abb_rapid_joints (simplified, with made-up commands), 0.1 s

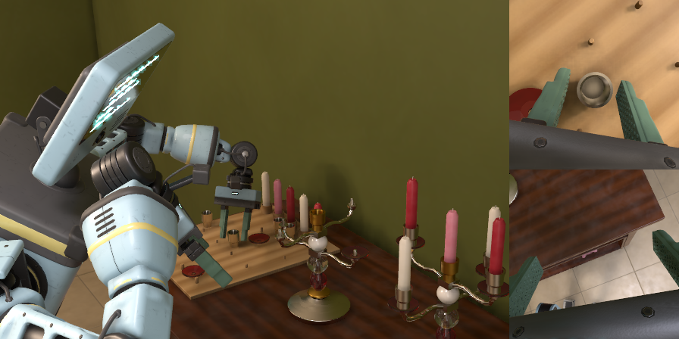R joints 123 46 -43 136 -87 110 -114, 401 -179 355, 54 20 -82, 34 -94 0, 110. L joints 116 83 -101 80 -64 86 -118, 402 542 42, -15 -41 -90, -94 34 0, 47. Torso joints 351. Base. Camera 493 -1256 928, -2 93 -37, 100 0 -4
T_ROB_R: MoveAbsJ [123.5,45.8,-43.4,135.9,-87.1,109.6,-114.2], v10, fine, tool0;
T_ROB_R: g_MoveTo 110.0;
T_ROB_L: MoveAbsJ [115.6,83.5,-100.5,80.2,-64.4,85.8,-117.6], v10, fine, tool0;
T_ROB_L: g_MoveTo 47.4;
Set_torso [351.5];
Set_base [0.0,0.0,0.0];

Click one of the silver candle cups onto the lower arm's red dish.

T_ROB_L: g_MoveTo 19.4;
Set_base [-0.1,-0.1,0.0];
